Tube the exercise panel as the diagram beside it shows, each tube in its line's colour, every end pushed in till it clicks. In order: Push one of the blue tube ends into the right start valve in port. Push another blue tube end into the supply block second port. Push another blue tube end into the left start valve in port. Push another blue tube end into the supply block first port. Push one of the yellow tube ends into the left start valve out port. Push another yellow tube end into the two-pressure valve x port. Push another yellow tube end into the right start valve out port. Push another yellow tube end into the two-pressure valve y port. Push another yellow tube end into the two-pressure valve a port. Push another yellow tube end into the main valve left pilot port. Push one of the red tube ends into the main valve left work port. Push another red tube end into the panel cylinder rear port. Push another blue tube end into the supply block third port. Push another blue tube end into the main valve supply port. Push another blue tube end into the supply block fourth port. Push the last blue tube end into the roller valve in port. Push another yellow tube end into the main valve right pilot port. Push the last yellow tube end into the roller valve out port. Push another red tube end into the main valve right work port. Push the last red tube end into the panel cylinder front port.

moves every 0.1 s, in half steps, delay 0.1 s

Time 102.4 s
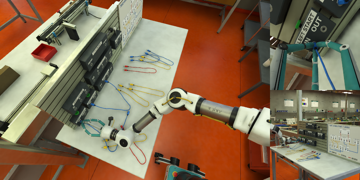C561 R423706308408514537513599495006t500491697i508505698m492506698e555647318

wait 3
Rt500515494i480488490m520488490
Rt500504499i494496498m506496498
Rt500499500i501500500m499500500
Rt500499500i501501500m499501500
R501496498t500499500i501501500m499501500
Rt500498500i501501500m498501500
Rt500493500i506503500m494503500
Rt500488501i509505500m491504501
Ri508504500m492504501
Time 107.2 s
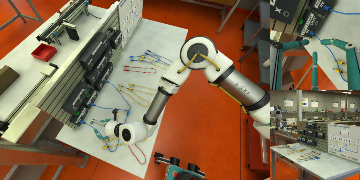C561 R448684298431567528562575475036t500475700i521512699m479512700e551581328

R505498510500528500500e496542507
R506498516500536500500e490548501
R508498517500544500500e484560495
R508498517500546500500e484564492
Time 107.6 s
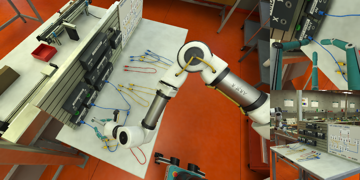C561 R449684301436567539557574465036t500475700i521512699m479512700e550586328

R508498517500544500500e483562489
R508498514500538500500e484548488
R505496510500528500500e486526489
R506498506500520500500
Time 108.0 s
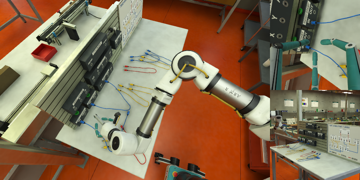C561 R451684305448567552547574452036t500475700i521512699m479512700e547596326

hold
R503498499500506500500
hold
hold
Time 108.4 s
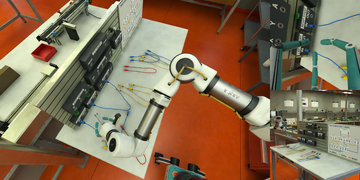C561 R452684306452568556544574448036t500475700i521512699m479512700e546597325

hold
B500496500
B499485500
B498468500
B498454500
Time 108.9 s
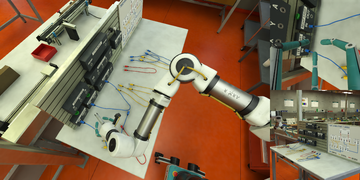C561 R452684307452567556544574449036t500475700i521512699m479512700e547597327

B497445499
B497445499
B497451499
B498464500
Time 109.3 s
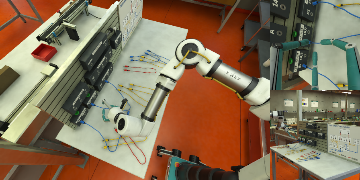C561 R461684328452568556543574448036t500475700i521512699m479512700e556597347

B499480500
hold
hold
hold
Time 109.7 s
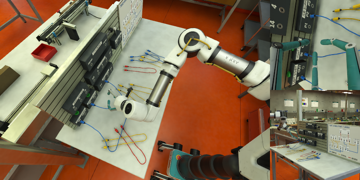C561 R465685340452568555543573448036t500475700i521512699m479512700e558597355

hold
hold
hold
hold
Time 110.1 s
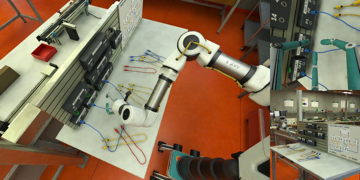C561 R464684336452567556544574449036t500475700i521512699m479512700e558597354

hold
hold
hold
R505506489500510500500 B500500500
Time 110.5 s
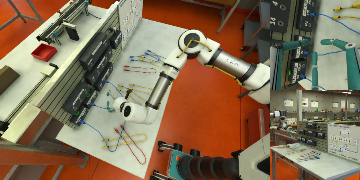C561 R465684338452568556543574448036t500475700i521512699m479512700e558597356

R510516480500520500500
R517530470500534500500
R519538462500546500500
R522544457500554500500
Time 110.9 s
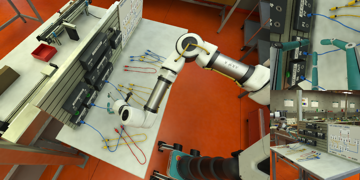C561 R466687336457568560538573444036t500475700i521512699m479512700e555600352

R525546454498558499500
R526550452498560499500
R526550452498560499500
R525550454500560500500e469558404
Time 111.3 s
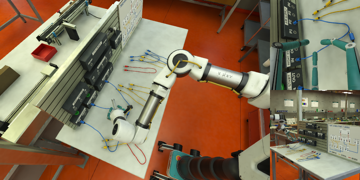C561 R471695330479569570518573434036t500475700i521512699m479512700e547609338

R525548457500560500500
R525548457500558500500
R527548458498558499500
R524544463498552499500
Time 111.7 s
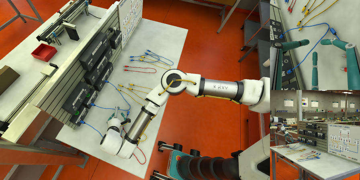C561 R476704323505569572494572431036t500475700i521512699m479512700e541619321

R520538468498544499500
R516528475500534500500
R512518481500524500500
R509508489
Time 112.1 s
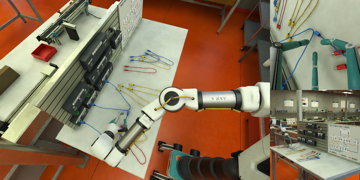C561 R481711317525569567476572435036t500475700i521512699m479512700e540628307

R505502496500506500500
hold
hold
hold
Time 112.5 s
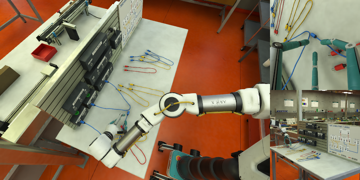C561 R482713316529569566472572436036t500475700i521512699m479512700e540630303

R511502509500496500500t500504500i499499501m502499500
R521506523502492501500t500506500i497498501m504498500
R530512538502488501500i496498500m504498500
R535516546500486500500t500503499i498499499m502499499e514492582
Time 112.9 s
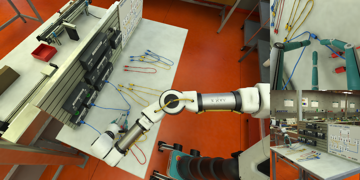C561 R484714318527569567474572436029t500480700i519511700m482511699e541630306

R537520547500486500500t500507498i493495498m507496498
R534524543500486500500t500501500i498499500m501499500
R527530532m500500501
R516530520
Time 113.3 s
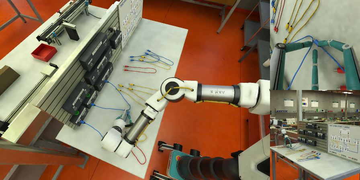C561 R489718326521569569479572434020t500484699i514508699m486508699e544629320

R509528508500498500500
R502520504t500499500
hold
R503504499
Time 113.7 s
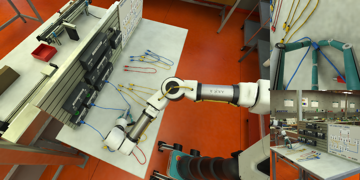C561 R490722328520569569480572434022t500482700i515508699m485508699e545631323

R503502499
Rm499502501
Ri501503501m499503501
Rm499504501
Rt500505500i480490492m520490492
hold
Ri484492493
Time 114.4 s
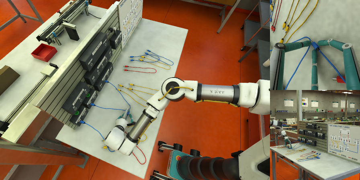C561 R490723328520569569480572434016t500483700i511506698m489506698e545631323

Rt500504499i486498495m515498495
Rt500506498
Rt500508498
Rt500508498
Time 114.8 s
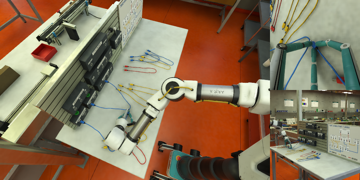C561 R490723328520569569480572434011t500486700i510502697m490502697e545631323

Rt500508498
Ri485496495m514496495
hold
hold
